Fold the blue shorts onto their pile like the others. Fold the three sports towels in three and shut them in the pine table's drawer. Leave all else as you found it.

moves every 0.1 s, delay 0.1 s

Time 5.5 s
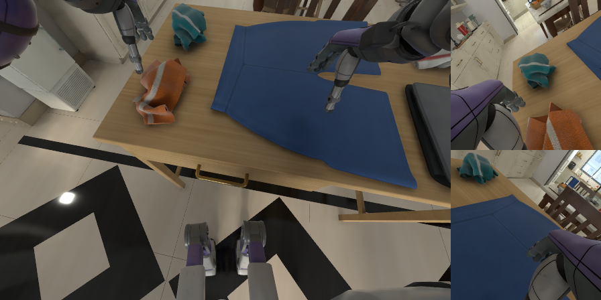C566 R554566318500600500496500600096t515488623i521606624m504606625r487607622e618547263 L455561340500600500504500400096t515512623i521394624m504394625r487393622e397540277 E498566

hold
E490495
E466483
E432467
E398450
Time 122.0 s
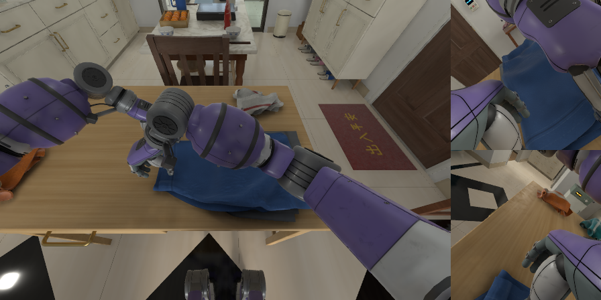C554 R454600302505600500400505500054t515512624i521581625m504581625r488582621e544575289 L455600333507600500400507500054t515488624i521419626m504419626r488418622e396557271 E500554

hold
R500501500t500499500i500501500m500501500r500501500 Lt500501500i500499500m500499500r500499500
R500504500 L500504500
R500508500t500498500i500502500m500502500r500502500 L500508500t500502500i500498500m500498500r500498500
R500513499 L499513500
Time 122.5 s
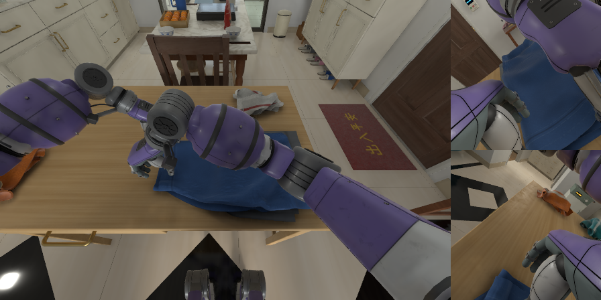C554 R454601302505600500400505500055t515512624i521582625m504582625r487582621e544576289 L455601333507600500400507500055t515488624i521418626m504418626r487417622e396558271 E500554

R500516499500500501500t500498500i500502500m500502500r500503500 L499515500500500499500t500502500i500498500m501498500r500498500e499502497
R500517500 L499517499i500498500
R500516500t500498500i500502500m500502500 L499516499t500502500m500498500r500498500
R500514500m500501500 L499514499r500499500
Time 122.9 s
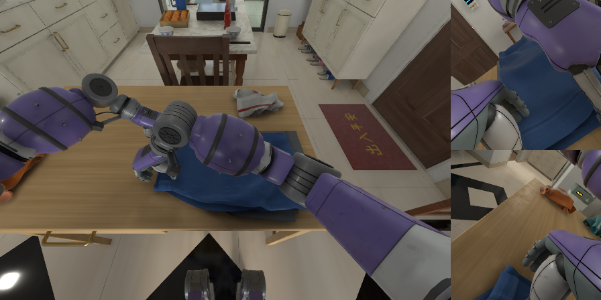C554 R454607302504600500400504500059t515510624i521584625m504584625r487585621e545578287 L454607333508600500400508500059t515490624i521416626m504416626r487415622e396559270 E500554

R500510500 L499509500
L500505500
hold
hold
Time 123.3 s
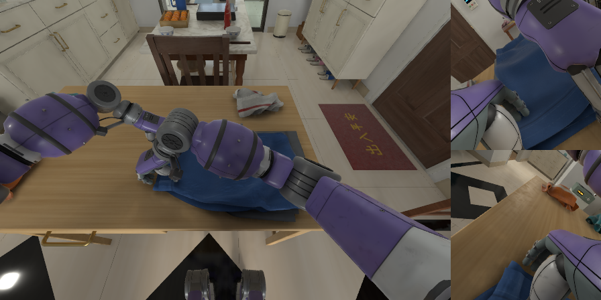C554 R454611302504600500400504500061t515509624i521585625m504585625r487585621e545580286 L454611333508600500400508500061t515491624i521416626m504415626r487415622e397560270 E500554

hold
R500501500 L500501500
R500503500 L500503500
R500505500 L500504500
R500505500 L500505500
R500505500 L500505500
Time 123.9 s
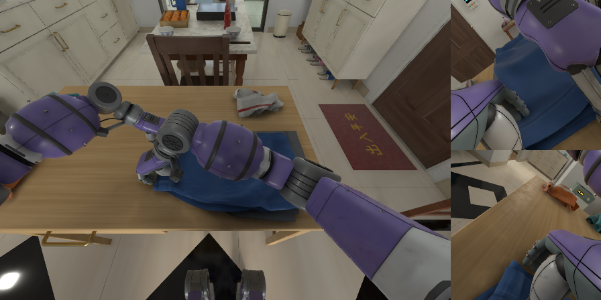C554 R454611302504600500400504500061t515509624i521585625m504585625r487585621e545580285 L454611333508600500400508500061t515491624i521416626m504415626r487415622e397561270 E500554

R501505500 L500506500
R501506500
Rt501500500
R501506500499500499500 L500505500500500499500
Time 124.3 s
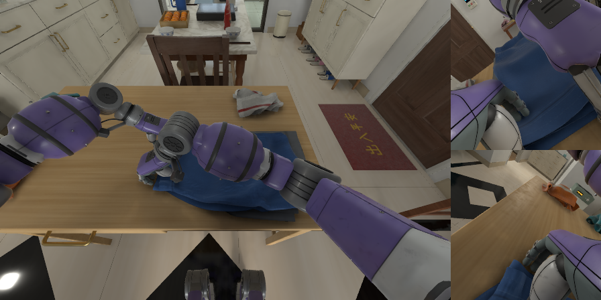C554 R454612302504600501400504500061t514508624i521585625m504585625r487585621e545581285 L454612333507600500400507500061t515492624i521416626m504415626r487414622e397561270 E500554

R501505500i499500501
Rm501501501 Lt500499500
Lm501500499
Rt501501501i500501500
hold
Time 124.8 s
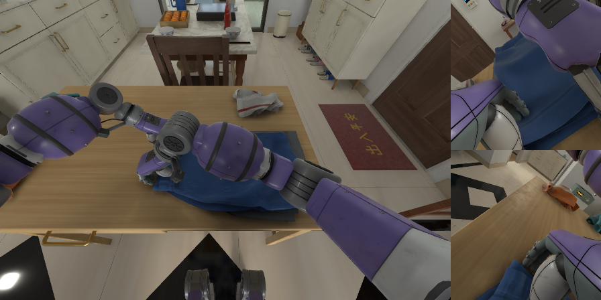C554 R454612302503600500400503500061t514508624i521584626m504585625r487585621e545581285 L454612333507600501400507500061t515492624i521416626m504415625r487415622e397561270 E500554

hold
Rt501501500m500499500r500496500 L500505500500500500500t500496501i500501500r500504500
Rt501511499i500494499m500497499r500494500 Lt501487499i500506499m499503500r500506500
Rt502523497i500488499m500493499 Lt501476497i499512499m500506500r500505500
Rt503538491i500479497m500488498 Lt503461491i499520497m500511499r500503500
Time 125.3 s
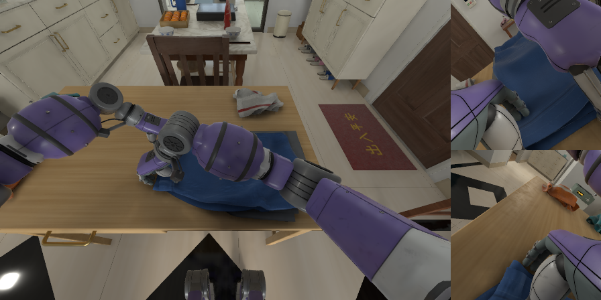C554 R454612302504600500400504500060t514509625i521585625m504585625r487582621e545581285 L454612333506600501400506500060t515491625i521417626m504416625r488417622e397561270 E500554

Rt503535491i500479497m500488498r500495500 Lt503462489i499522496m500514498r500505500
R500504500t503524493i500485497m500488498r500491500 L499504500t502473490i500520495m500514498r500509500
Rt501506499i500493499m500492500r500489500 L499504500t500492498i500512497m500510499r500511500
R499503500t500496503i500498501m500495501r500490500 L499504500t499504503i500506499m500506500r500510500
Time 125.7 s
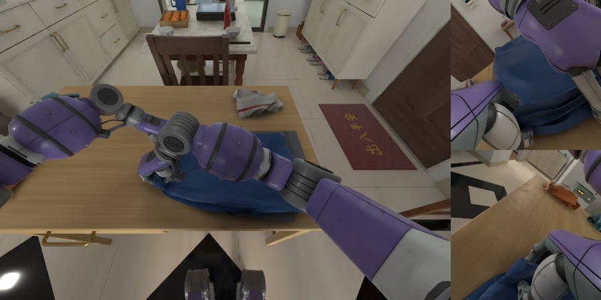C554 R455613302504600500400504500011t516541618i521564623m504571623r487576621e545581285 L455613333508600501400508500006t518453616i520435623m504429623r488424622e397561270 E500554

R499504500t500495503i500500501m500498501 L499505500499500500500t498506504i500504500m500503501r500506500
R500504500500500499500t500490503i500504501m500502501r500500501 Lt498513505i500499501m500499501r500499500
R501505500t500486504i500506501m500504501r500504500 L498505500500500500500t498518505i500495502m500497502
Rt500485504i500507501 L498505500500500499500t498518504i500493502m500496502r500496500
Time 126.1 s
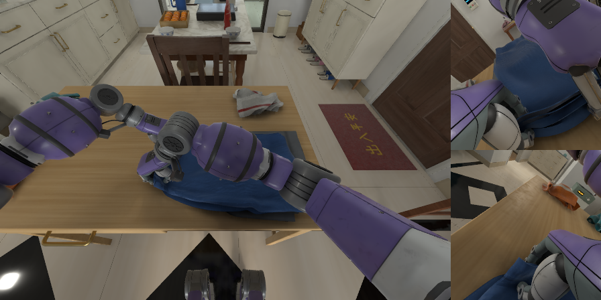C554 R454613302504600500400504500012t515538620i521564624m504567624r487567621e545581285 L455613333509600500400509500010t517459620i521436623m504433623r487433622e397562270 E500554

R501505500499500498500i500504502m500501502r500501500 Li500495502m500499502r500499500
Rt500492503i500504502m500501501r500497500 Lt499509502r500501500
R501506501t501507499i500495499m500497499r500495500 L499506500499500500500t499505502r500504500
R501506501500500498500t502524492i500487496m500493497r500495500 L499506500500500499500t500491499i500506499m500502500r500506500
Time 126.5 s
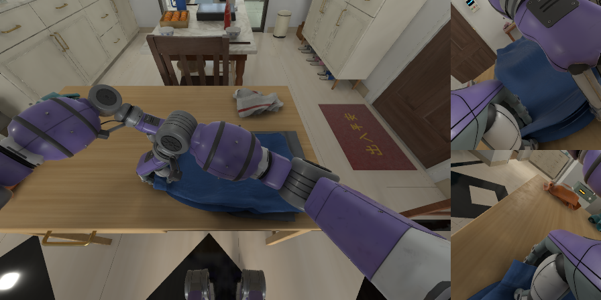C554 R454612302505600500400505499025t515529623i521568625m504569625r487570622e544580286 L455612333510599501401510500024t516471623i521432625m504431625r488430622e397562270 E500554

Rt505537483i499478492m500488496 L499506500500500498500t502476492i500515496m500506498
Rt505534483i499481493m500489497r500498500 L499506500t504462482i499523491m500511495r500504500
R500504500500500499500i499483493m500491497r500498500 L499504500499500498500t504466482i499521491m500512496r500503500
R500504500500500498500t505526486i500482493m500491497r500498500 L498504500t503474485i499520492r500503500
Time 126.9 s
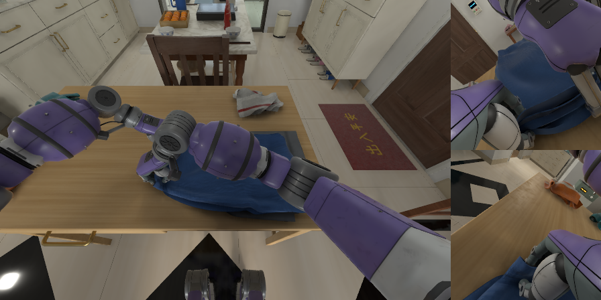C554 R454613302507600500400507499004t515543619i520561623m504563623r488564621e544580286 L455613333512599501401512500004t517457620i521439624m504436623r488436622e397562269 E500554

Rt505527485i500480493m500490497r500497500 L498505501500500498500
R500505500499500498500r500497500 L499505501500500498500t504474485i500521492m501510497r500503500
R500505500499500497500t505528484i499479492m501489496r500497500 L499505501500500497500t504473484i501522491m501511497r500503500
R500506500500500496500i499478491m501489496r500497500 L499506501500499497500r500503500
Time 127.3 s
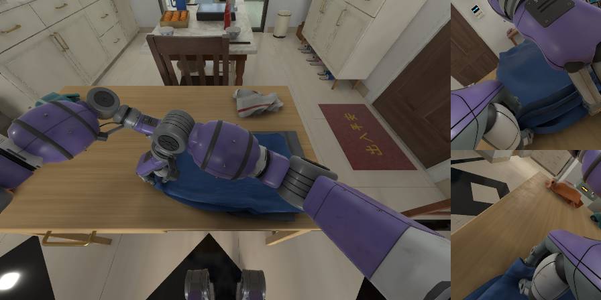C554 R454613302508600500400508499003t515544620i521561624m504563624r487562621e543580286 L454613333515599500401515500003t516456620i519439624m504437623r487438622e397563269 E500554

R500506500500500496500t505529483 L498506500500499496500t504472484i500523491r500503500
Rm500489496 L498506499499500495500t502471483m500511496r500503500
R501505501500501497500t506530483 L498506500499500496500
Ri502478491r500499500 Lt502470483m500512496r500503499
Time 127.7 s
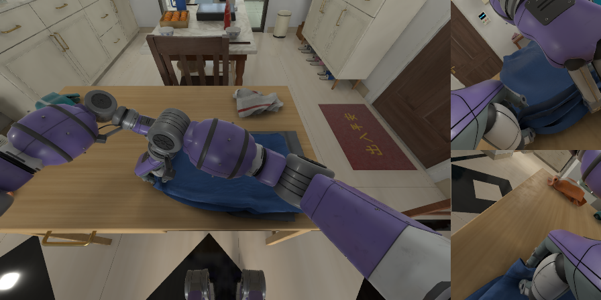C554 R454612302512599500401512499003t514543620i518561624m504561624r487559621e541579287 L454613333522597501403522499001t519456620i530442624m505439624r487441622e397564268 E500554

Rm501489496
Ri502477491r500498500 Lt502469482
Rt507531482 Lm499512495r500503500
Ri503477490m501488495 Lm499513495
Ri504477490 Li489521491
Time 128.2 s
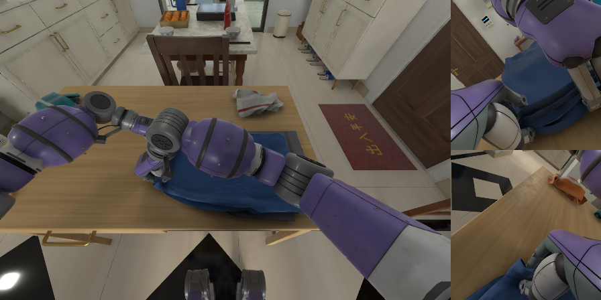C554 R454612302513599500401513500002t513543621i516561624m503561624r487558622e541578287 L454613333524597501403524499000t519456621i531442624m505439624r487443622e397565267 E500554

Rr500499500
Lt502469481
L499507500t503468481i490522490
Lm501513495r500502499
R501504501499500500500 L499504501
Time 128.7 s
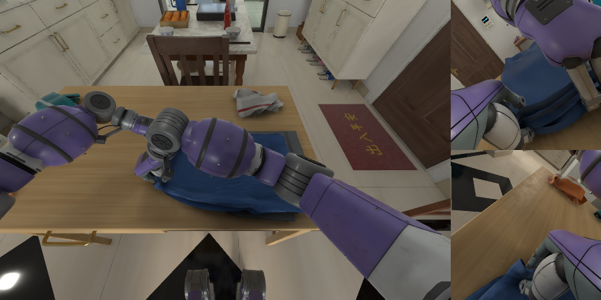C554 R454612302513599501401513500002t513543621i516561624m503560624r487557622e541578287 L455613333525597501403525499000t516455621i525440625m503440624r487444622e397565267 E500554

R500500502499500502500 L498500502t506469481i497527488
R499495503499500505500 L497495503
R498489503499500507500i504476490r500499500 L495488504499501501500r501503499
R497484504500500508500t507532481 L495483504t506468480m502513494
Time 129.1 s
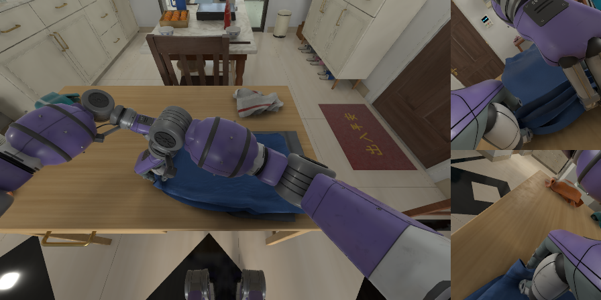C554 R454611303509600500400509500002t514543621i516561624m503560624r487557622e542578287 L454611333524597500403524499000t515455621i522440626m503441625r487444622e397564267 E500554

R496482505500500508500r500499500 L496481505
R496482505500500508500 L496482505r500502500
R495482506500500508500m501488495r500499500 L496481506
R495482506500500507500t507532481 L496482507
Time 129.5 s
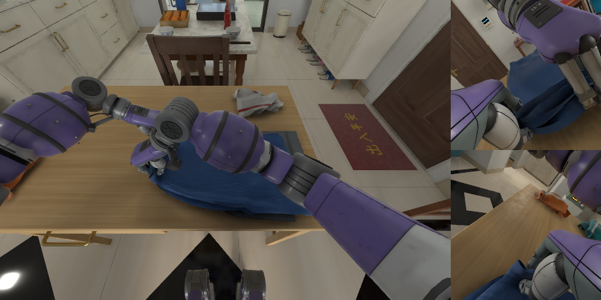C554 R452603305497600499400497499002t514544621i516561625m503561625r487557622e544579287 L452604335523597499403523500000t515455621i522440626m503441625r487446622e396561269 E500554

R495483507500500507500 L497482507
R495485506500500506500r500499499 L497485506
R496489505500501505500t507532481i504475489m502487494 L498488505
R497493503 L499493503
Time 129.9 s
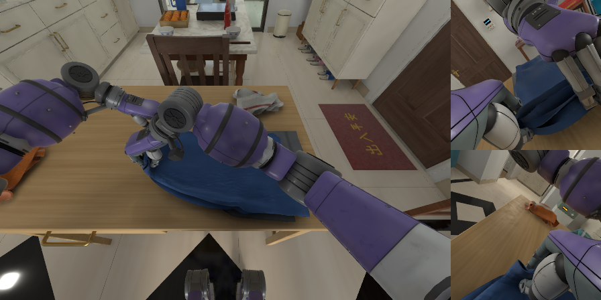C554 R450597307489599499401489499002t514544621i516561625m503560625r487556622e544578288 L451598337523597500403523500000t515455621i522440626m503441625r487446622e397559271 E500554

R499497501500500501500r500499500
hold
Rt504532481
hold
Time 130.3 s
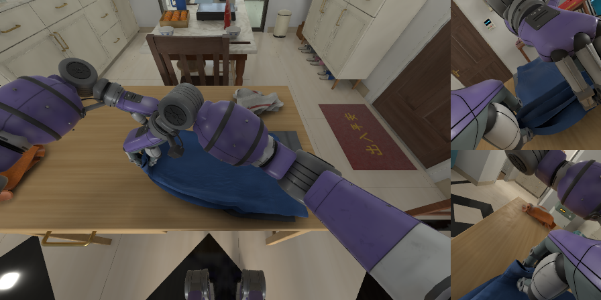C554 R449596308487599500401487500000t518545621i523561625m504559625r487556622e544577288 L451596338523597499403523500000t515455621i522440626m503441625r487446622e397558272 E500554

Ri497474489
Rt504532480
Ri497474488r500499500
Rt503533480m500488495r500498500
Ri497474488
R501496500 L501496501
R503488500500500498500t504534479 L503488501
R507479501500500496500i500473487m502488494 L506479501
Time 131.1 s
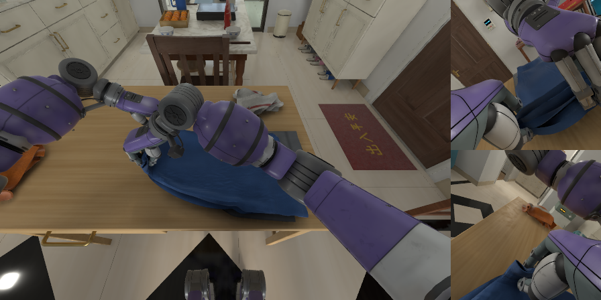C554 R449595308487599500401487500000t516545622i520561626m503558625r487554622e544577288 L451596338523597499403523500000t515455621i522440626m503441625r487446622e397558272 E500554

R510473502500500495500 L509473501e499489505
R512471502500500494500 L512470501501500499500e499488506
R514471502500500494500 L514470501
R516473501500500495500 L515473501500500500500
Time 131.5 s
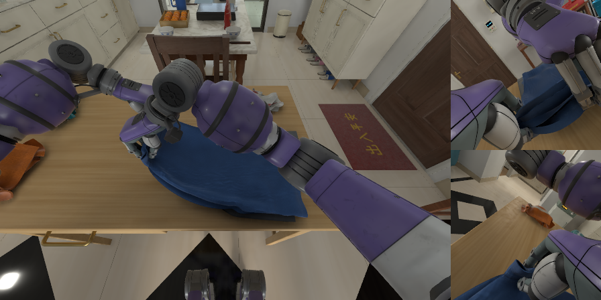C554 R453585309493600500400493500000t517545622i521561626m504558625r487554622e544571292 L454585339524597500403524500000t515455621i522439626m503441625r487446622e397554274 E500554

R519474501500500496500 L517474501500500501500
R521475501 L521475501500500502500
R523476501e516485508 L523475500500500503500
R525477500e524480509 L526476500500500504500
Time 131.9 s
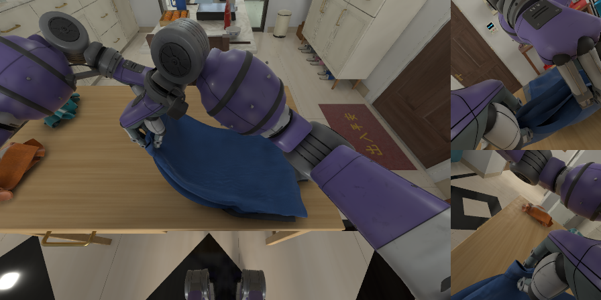C554 R461575309499600500400499500000t517544622i521561626m504558625r487554622e547565296 L461575339523597500403523500000t515455621i522439626m503441625r487446622e399551278 E500554

R528478501e526481508 L528477500500500505500
R529482501e527484505 L530481501500500505500
R529486500e526491501 L530486501500500504500
R530488500499500501500e527495498 L531488501500500505500i498528487
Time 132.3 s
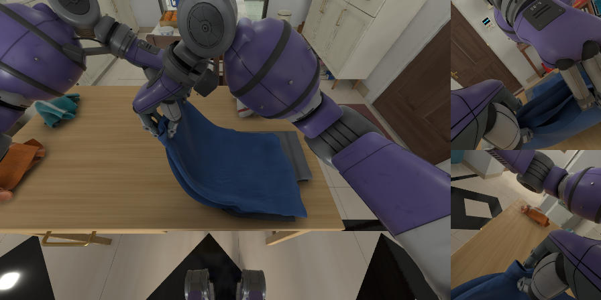C554 R472566309499600500400499499000t517544622i521561626m504558625r487554622e557558299 L472566339516599500401516500000t515455621i522440626m503441625r487446622e404547284 E500554

R532491500499500502500 L532490500500500505500
R533493501500500503500 L533492500500500506500
R533494501500500503500 L534493500500500506500
R534496500500500503500 L534494501500500506500
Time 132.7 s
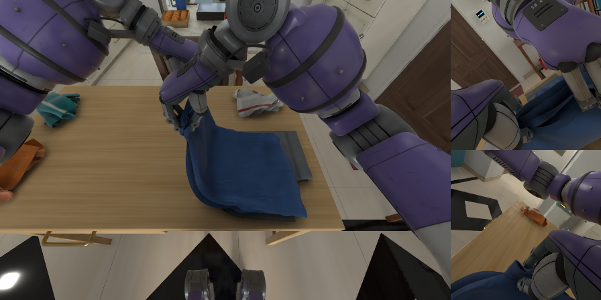C554 R485562309496600500400496500000t517545622i521561626m504558625r487554622e568558297 L485562339509600500400509500000t515455621i521440626m503441625r487446622e412543291 E500554

R534497500499500504500 L534496501500500506500
R534500500499500505500 L534499501500499505500e526489514
R534503501500500506500 L534502500501500504500
R533507500500500506500 L532506500501500503500
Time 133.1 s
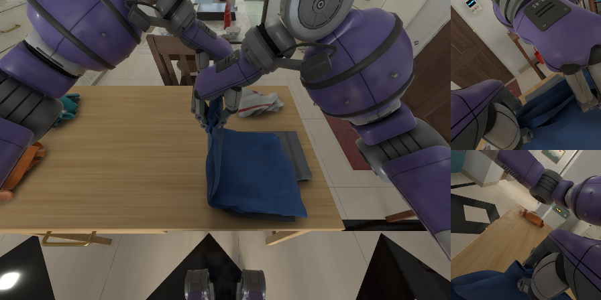C554 R498560310490599500401490500000t517545622i521561626m504558625r487554622e581560291 L499560339500600500400500500000t515455621i521440626m503441625r487446622e423539298 E500554

R533510500500500506500 L532510501500500503500
R533514500500500507500 L533513501
R532516501500500507500 L532515501500500502500t506467480
R531517500499500507500 L530516500501500503500
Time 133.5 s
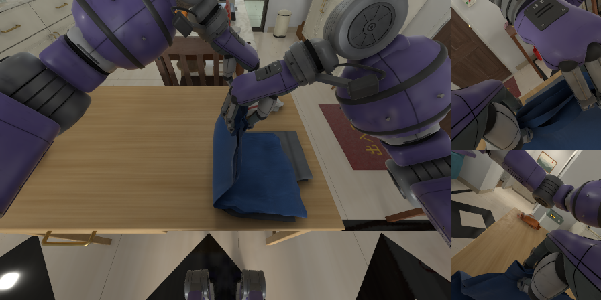C554 R511564310481598500402481500000t517545622i521561626m504558625r487554622e593566280 L512564340496600500400496500000t515455621i521440626m503441625r487446622e434539301 E500554

R529517500499500507500 L529516500m502513494
R528519500500500507500 L528518500500500502500
R526521500500500507500 L526520500
R526524500500500507500 L525523500500500501500e522504502
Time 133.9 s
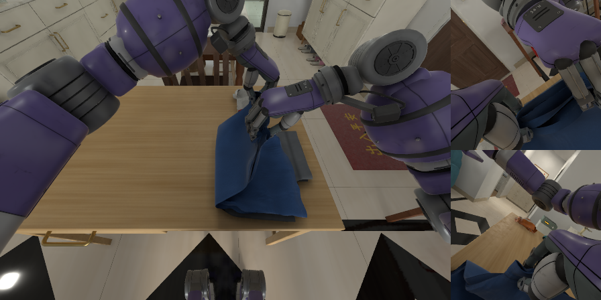C554 R523571310470596500404470500000t517545622i521561626m504558625r487554622e602570267 L523571340493600500400493500000t515455621i521439626m504441625r487446622e444540303 E500554

R525525499500500507500 L523524500501500501500
R524525499500500507500 L523524500501500502500
R523526500499500507500 L523525500
R522527500500500507500 L522526501500500502500
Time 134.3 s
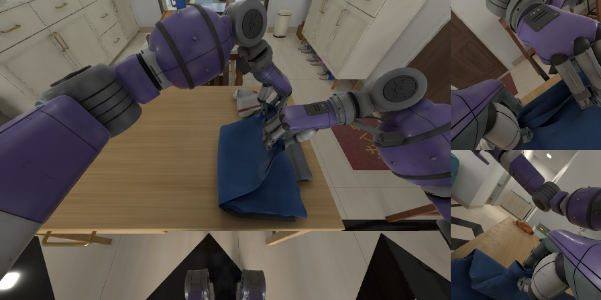C554 R533581310461592500408461500000t517545622i521561626m504558625r487554622e608574255 L533580340491600500400491500000t515455621i521439626m504441625r487446622e453543303 E500554

R522527500500500506500 L520526501
R521528499500500506500 L520527500500500502500e522504497
R519528499500500506500 L519527500e520499498
R516525499500500505500 L517523500e518495499
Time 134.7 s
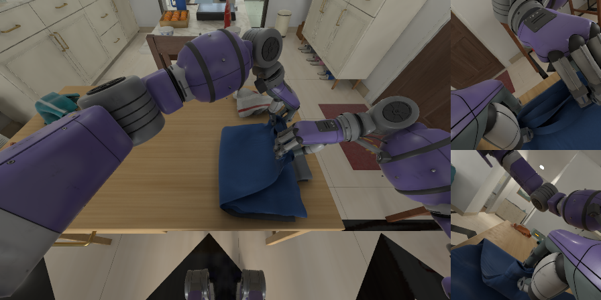C554 R541591310452588500412452500000t517545621i521561626m504558625r487554622e608577246 L542591340488599500401488500000t515455621i521439626m505441625r487446622e462546302 E500554

R512519500500500504500 L512518501501500501500e514497498
R507512500 L507510501e510498499
hold
L501501500
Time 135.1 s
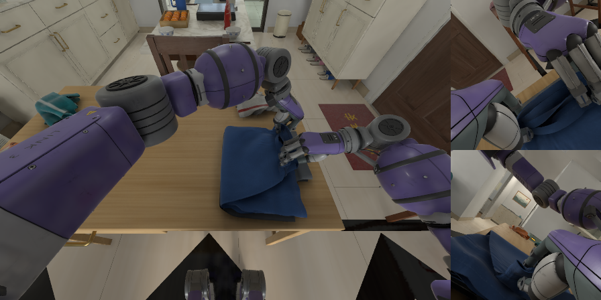C554 R546599310447585500415447500000t517545621i521561626m504558625r487554622e607580243 L546599340486599501401486500000t515455621i521439626m505441625r487446622e468545302 E500554

hold
hold
hold
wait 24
R500500500499500498500t504531482i499474489m501488495 Lt505469482i498527488
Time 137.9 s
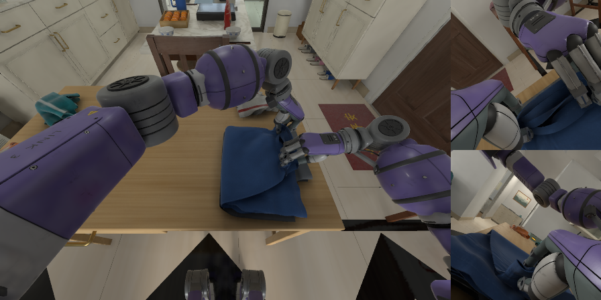C554 R547600310447585500415447500000t517545621i521561626m504558625r487554622e607580243 L547599340487599501401487500000t515455621i521439626m505441625r487446622e468545302 E500554

R500500500499500496500t503527485i499476490m501490495 L499500501499499499500t504473485i499525489m500511495
R500499500500500494500t502519491i499481493m501492497r501500500 L500500501499499497500t503481491i498519493m500509497r500499500e495499501
R500498500500500493500t500502499i501490497m500497499r500504500 L500500500499500497500t501497499i499509497m500503499r500496500
R500499500500500492500t499488502i501499499m500503500r500508500 L501499500500500497500t501512503i502500499m500497500r500491500
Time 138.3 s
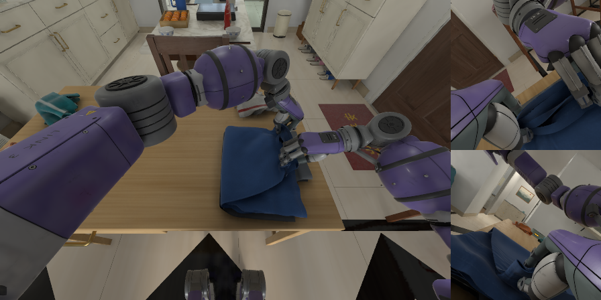C554 R547600310452588500412452500000t516545622i520562626m504558625r487555622e608579244 L547599340489599500401489499000t515455622i520439626m504441625r487446622e468545302 E500554

R501499500500500491500t498489502i501498499m500501500r500505499 L501500500500500496500t500511503i500502499m500499500r500495499
R502499500500500491500t498484502i500505500m500508500r500508500 L501501500500500496500t499516502i500496499m500494499r500492500
R503498501500500491500t499490501i500503500m500503500r500502500 L501501500500500496500t499509501i500499500m500498500r500498500
R503499500500500491500t500491500i500507500m500507500r500507500 L503500499500500497500t499512500i500493499m500494500r500493500
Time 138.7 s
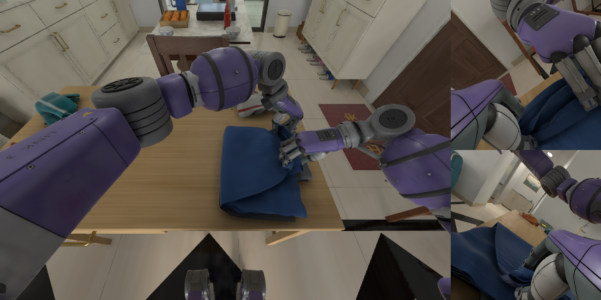C554 R548599310463593499407463500017t515530624i521562625m504563625r487563622e610576245 L548599340494600500400494500017t515469625i521438625m504438625r487438622e466546302 E500554

R503499500500500492500t500499500i500502500m500501500r500502500 L503501499500500497500t500506500i500498500m500499500r500498500e498500501
R504500500500500491500t500496500i500507500m500507500r500507500 L504501499499500497500t500510499i500493500m500494500r500493500
R505500500500500491500t500499500i500503500m500503500r500503500 L504501500499500496500t501500500i500498501m500497500r500498500
R508500500500500491500t500495500i500506500m500506500r500506500 L507500500500500495500t500502500i500494500m500493500r500494500
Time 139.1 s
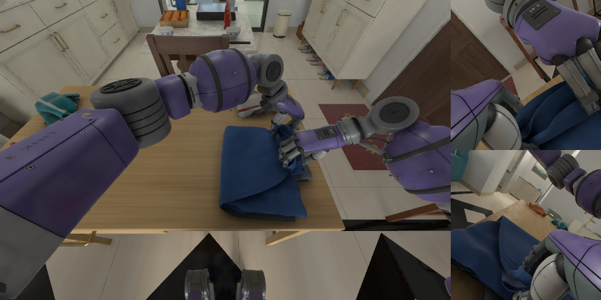C554 R550599310476597499403476500028t515525624i521568625m504568625r487568622e611573247 L549599339498600499400498500032t515479624i521432625m504433625r487432622e465546302 E500554

R512500500500500490500t500498500i500502500m500502500r500502500 L510501500500500494500t500498500i500497500m500496500e500503498
R518501500500500488500t500497500i500504500m500503500r500504500 L517502499500500493500t500501500i500496500m500496500r500495500e507503498
R524502499500500488500i500502500m500502500 L523502499500500493500r500498500
R526503499500500488500t500498500i500502500m500502500 L526502499500500492500t500501500i500498500m500498500r500498500
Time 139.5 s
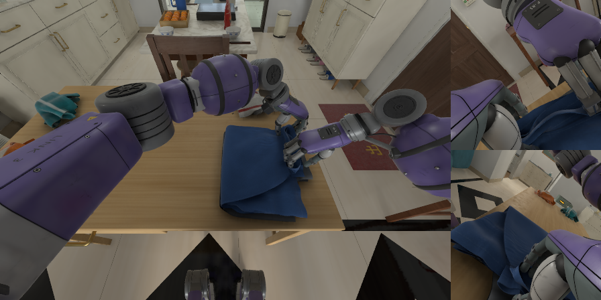C554 R556600310491600499400491500035t515522624i521572625m504572625r487573622e614569248 L555600339507600499400507500037t515480625i521428626m504428625r487427622e466548301 E500554

R525502499500500489500t500497500i500502500m500502500r500502500 L525501499500499493500i500498500m500498500
R519501499500500491500 L519501499500499494500r500498500e512502496
R513498499500500495500t501497500i500502500m500502500r500502500 L514497499501499496500t501500499i500498500m500498500r500498500
R509491498500501498500m500502500 L510491499500499497500
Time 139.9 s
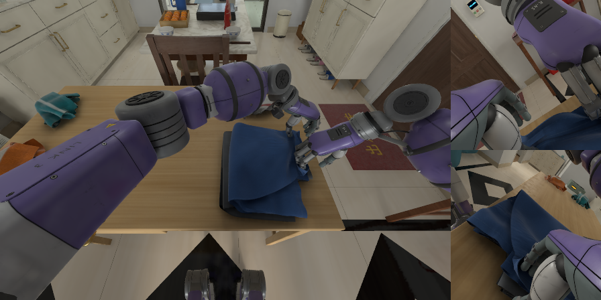C554 R566600309504600499400504500040t514519624i521575625m504574625r487575622e616565248 L564600339516599499401516499041t515482625i521426626m504425625r487425622e473550299 E500554

R507484498500502501500t500498500i500502500m500503500r500502500 L507485499500499499500t500501500i500498500m500498500r500498500
R505477497500502503500r500502500 L505477499500498500500t500502500i500498500m500498500
R504473498500501504500t500498500i500502500r500502500 L504473499r501498500
R503476498500501503500 L503477499500499500500e497486503
